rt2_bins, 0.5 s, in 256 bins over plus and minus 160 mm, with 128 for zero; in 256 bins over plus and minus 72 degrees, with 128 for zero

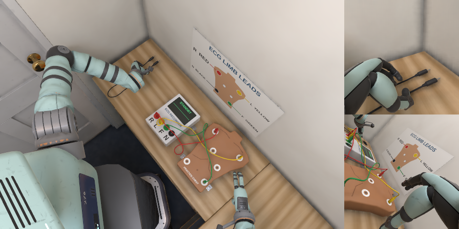R 519 -24 143, 14 40 -91, 29 86 42, 81, tips 13 -10 103, 18 89 104, 3 90 105. L 293 611 38, 52 27 -81, 47 -88 0, 11, tips 15 -23 90, 15 -56 91, 6 -37 62. Base. Camera 317 -25 1056, 5 34 -94, 97 -23 -3

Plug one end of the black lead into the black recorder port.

0 128 128 128 128 128 128 0 128 128 128 128 128 128 128 128 128 151 140 114 128 128 128 220 128 128 128 128 128 128 128 128 128 128 128 128
